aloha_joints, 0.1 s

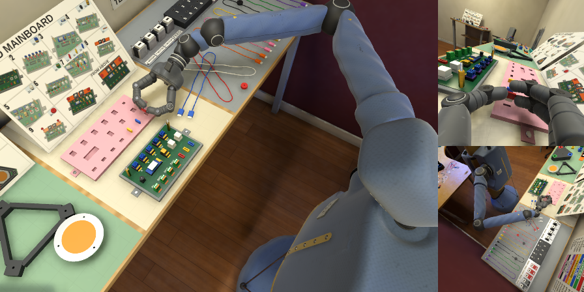R joints 86 55 -89 105 -21 39 148, 769 -53 785, -4 96 -26, 96 11 26, 6, tips 0 -17 159, 15 6 159, -15 17 161. Torso joints 321. Base. Camera 233 352 1618, 27 -44 -85, -83 -56 3
[1.507, 0.963, -1.548, 1.840, -0.370, 0.689, 2.579, 0.04, 0.000, -0.017, 0.159, 0.015, 0.006, 0.159, -0.015, 0.017, 0.161, 0.321, 0.000, 0.000, 0.000]

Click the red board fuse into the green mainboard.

[1.516, 0.963, -1.558, 1.838, -0.371, 0.695, 2.579, 0.00, 0.000, -0.014, 0.157, 0.015, 0.007, 0.159, -0.015, 0.011, 0.158, 0.319, 0.000, 0.000, 0.000]
